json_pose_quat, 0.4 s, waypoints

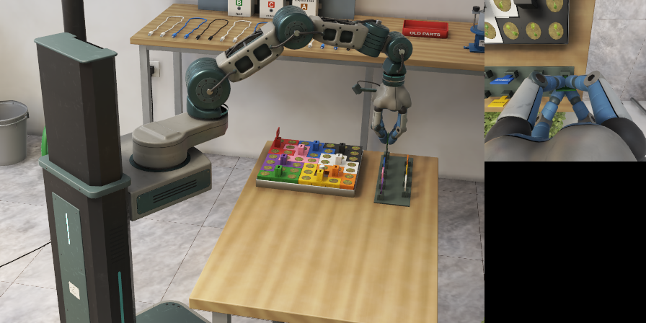R 639 -287 870, 0 0 -100, 98 -18 0, 4, tips 0 -12 157, 13 0 157, 0 11 157, -12 0 158. Base. Camera -1010 -1463 1740, 61 66 -43, 73 -68 1
{"arm": {"position": [0.639, -0.287, 0.870], "rotation": [0.001, 0.769, 0.639, 0.000], "gripper": 0.004, "thumb": [0.000, -0.012, 0.157], "index": [0.013, 0.000, 0.157], "middle": [0.000, 0.011, 0.157], "ring": [-0.012, 0.000, 0.158]}, "base": [0.000, 0.000, 0.000]}

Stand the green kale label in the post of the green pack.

{"arm": {"position": [0.598, -0.276, 0.923], "gripper": 0.000, "thumb": [0.000, 0.000, 0.151], "index": [-0.002, 0.000, 0.147], "middle": [0.000, -0.007, 0.147], "ring": [0.007, 0.000, 0.147]}}
